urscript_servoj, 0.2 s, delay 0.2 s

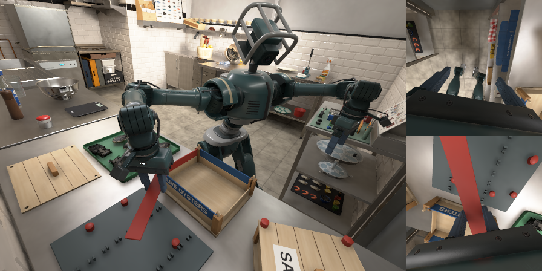R joints 63 105 -56 89 -76 99 30, 282 -596 158, 2 13 -99, -68 -73 -11, 35. L joints 103 18 -84 86 -78 101 -107, 463 35 201, 0 0 -100, 5 -100 0, 105. Torso joints 381. Base. Camera 636 -716 543, -69 52 -51, 56 82 8
servoj([1.1066, 1.8404, -0.9690, 1.5495, -1.3186, 1.7347, 0.5223]) # right
rq_move(175) # right
servoj([1.7994, 0.3078, -1.4593, 1.4931, -1.3640, 1.7652, -1.8722]) # left
rq_move(12) # left
set_torso([0.381])
set_base([0.000, 0.000, 0.0000])

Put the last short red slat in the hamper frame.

servoj([1.2324, 1.9198, -1.0931, 1.7946, -1.0470, 1.5642, 0.5256]) # right
rq_move(255) # right
servoj([1.9695, 0.2582, -1.5051, 1.3755, -1.2179, 1.8019, -1.4866]) # left
rq_move(45) # left
set_base([0.000, 0.000, 0.0003])
